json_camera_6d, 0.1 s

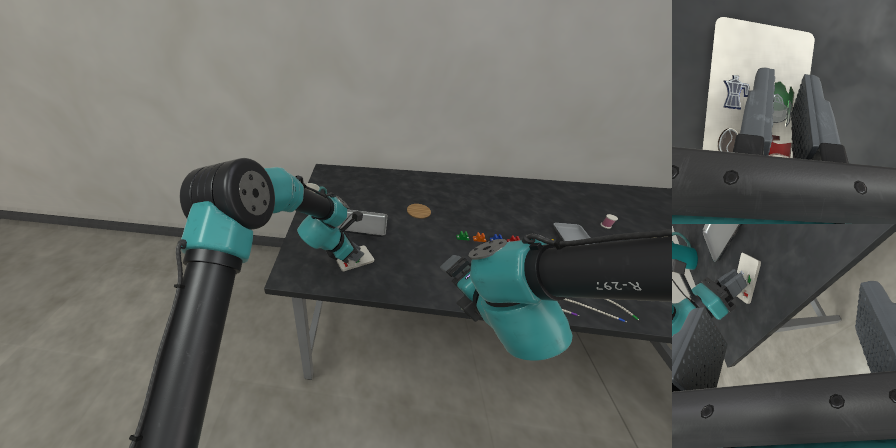R 263 116 582, 4 -6 100, 69 72 2, 94. L 64 94 942, 64 41 65, 37 58 -72, 17. Camera 1512, 0 -77 -63
{"right": {"position": [0.263, 0.116, 0.582], "rotation": [0.720, -0.690, -0.072, 0.692, 0.721, 0.015], "gripper": 0.094}, "left": {"position": [0.064, 0.094, 0.942], "rotation": [0.676, -0.702, -0.223, 0.366, 0.583, -0.725], "gripper": 0.017}}

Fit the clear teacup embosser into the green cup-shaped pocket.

{"right": {"position": [0.262, 0.116, 0.582], "rotation": [0.720, -0.690, -0.071, 0.693, 0.721, 0.015], "gripper": 0.094}, "left": {"position": [0.073, 0.097, 0.946], "rotation": [0.676, -0.700, -0.230, 0.366, 0.590, -0.720], "gripper": 0.015}}
